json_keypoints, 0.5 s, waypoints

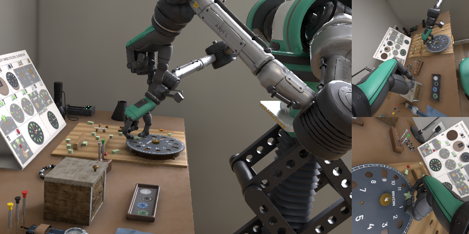R 450 -153 812, 4 -11 -99, 85 53 -3, 5, tips 18 32 107, 18 59 108, 7 45 64, -10 43 57, -22 42 51. L 402 234 1062, -1 0 -100, -57 82 0, 0, tips 14 -40 123, 18 -51 126, 6 -44 68, -10 -42 60, -21 -40 54. Base. Camera 386 1011 1206, -5 -97 -26, -99 3 10
{"right": {"points": [445.6, -139.5, 931.0, 439.5, -159.4, 812.2, 461.0, -146.0, 811.5], "thumb": [17.9, 31.8, 106.6], "index": [18.1, 59.3, 108.2], "middle": [6.7, 44.9, 63.6], "ring": [-10.2, 42.8, 56.6], "little": [-22.1, 41.7, 51.5]}, "left": {"points": [402.5, 234.1, 1181.6, 396.1, 242.0, 1061.6, 407.4, 225.6, 1061.6], "thumb": [14.2, -40.5, 122.6], "index": [18.1, -51.3, 125.7], "middle": [6.3, -43.7, 68.3], "ring": [-10.1, -41.7, 60.3], "little": [-21.1, -40.2, 54.4]}, "base": [0.0, 0.0, 0.000]}

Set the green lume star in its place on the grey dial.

{"right": {"points": [445.9, -139.4, 930.7, 438.7, -160.0, 811.9, 462.2, -145.4, 811.1], "thumb": [17.9, 29.8, 106.7], "index": [18.4, 61.3, 108.3], "middle": [6.7, 45.0, 63.1], "ring": [-9.9, 43.4, 55.8], "little": [-21.8, 41.6, 51.7]}, "left": {"points": [402.9, 234.2, 1181.2, 396.4, 242.1, 1061.2, 407.8, 225.6, 1061.2], "thumb": [14.6, -43.2, 121.9], "index": [18.5, -49.1, 125.5], "middle": [6.3, -43.7, 67.5], "ring": [-10.2, -41.7, 60.2], "little": [-21.1, -40.0, 54.0]}}
